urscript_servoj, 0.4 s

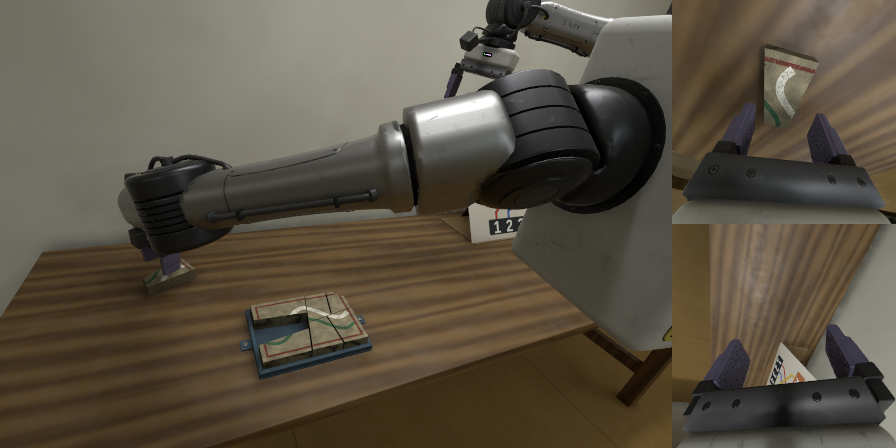R joints 107 18 -84 102 -72 89 -42, 445 23 467, 2 15 -99, 79 60 11, 94. L joints 39 66 -49 53 -100 73 -66, 449 691 73, 0 -1 -100, -73 -68 1, 66. Torso joints 464. Base. Camera -229 476 536, 85 -23 -47, -20 -97 10
servoj([1.8751, 0.3164, -1.4656, 1.7754, -1.2515, 1.5488, -0.7312]) # right
rq_move(0) # right
servoj([0.6777, 1.1453, -0.8605, 0.9208, -1.7515, 1.2738, -1.1453]) # left
rq_move(77) # left
set_torso([0.464])
set_base([0.000, 0.000, 0.0000])

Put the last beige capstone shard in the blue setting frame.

servoj([0.6879, 1.1344, -0.8652, 0.8977, -1.7626, 1.2706, -1.1861]) # left
